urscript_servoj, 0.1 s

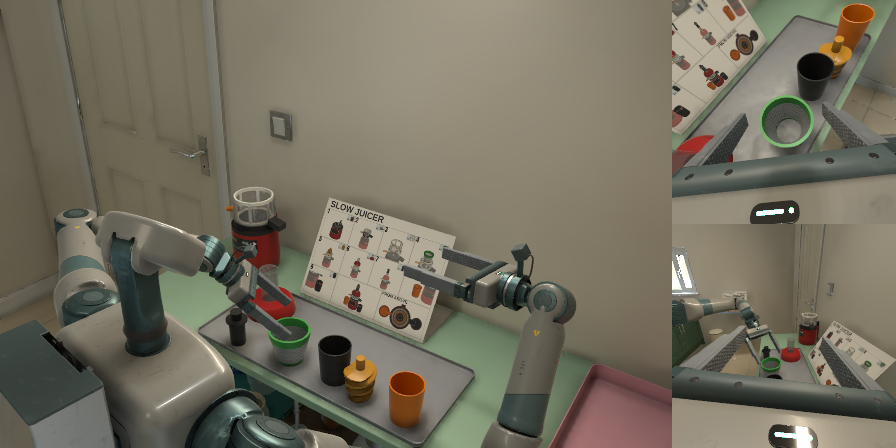R joints 56 27 -8 93 -64 86 -26, 616 -134 406, -3 100 -7, 99 2 -14, 128. L joints 84 72 -89 138 -115 49 31, 531 224 135, 50 -47 -73, -68 -73 0, 128. Torso joints 596. Camera -309 -742 1057, 65 61 -46, 69 -73 1
servoj([0.9842, 0.4633, -0.1352, 1.6316, -1.1244, 1.4993, -0.4547]) # right
rq_move(0) # right
servoj([1.4725, 1.2632, -1.5532, 2.4113, -2.0127, 0.8553, 0.5375]) # left
rq_move(0) # left
set_torso([0.596])

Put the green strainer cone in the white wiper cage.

servoj([1.4654, 1.2572, -1.5556, 2.4072, -2.0241, 0.8522, 0.5424]) # left
